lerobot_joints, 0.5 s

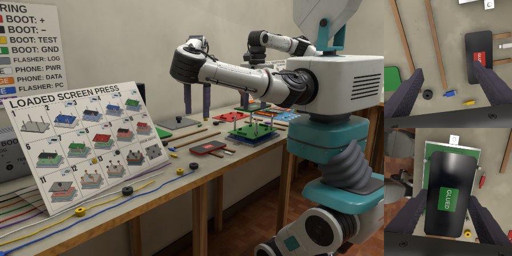R joints 110 -4 -81 92 110 -96 -1, 310 99 146, 0 0 -100, 98 17 0, 73. L joints 128 68 -110 112 -71 99 -38, 388 333 129, 0 0 -100, -99 -16 0, 89. Torso joints 281. Base. Camera -508 954 390, 80 -53 -28, -56 -83 -1
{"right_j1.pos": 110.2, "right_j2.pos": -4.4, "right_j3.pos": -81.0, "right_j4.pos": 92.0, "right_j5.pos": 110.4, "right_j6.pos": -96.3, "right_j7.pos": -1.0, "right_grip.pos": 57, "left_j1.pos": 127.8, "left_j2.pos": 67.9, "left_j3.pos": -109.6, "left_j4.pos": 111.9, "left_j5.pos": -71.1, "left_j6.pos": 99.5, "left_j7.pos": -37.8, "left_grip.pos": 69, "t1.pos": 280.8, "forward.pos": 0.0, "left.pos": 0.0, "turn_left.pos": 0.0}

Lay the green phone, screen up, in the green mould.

{"right_j1.pos": 104.4, "right_j2.pos": -4.3, "right_j3.pos": -86.1, "right_j4.pos": 95.3, "right_j5.pos": 104.4, "right_j6.pos": -91.3, "right_j7.pos": -0.2, "right_grip.pos": 51, "left_j1.pos": 123.6, "left_j2.pos": 62.4, "left_j3.pos": -111.0, "left_j4.pos": 99.5, "left_j5.pos": -73.4, "left_j6.pos": 96.5, "left_j7.pos": -25.6, "left_grip.pos": 72, "t1.pos": 280.9, "forward.pos": 0.0, "left.pos": 0.0, "turn_left.pos": 0.0}
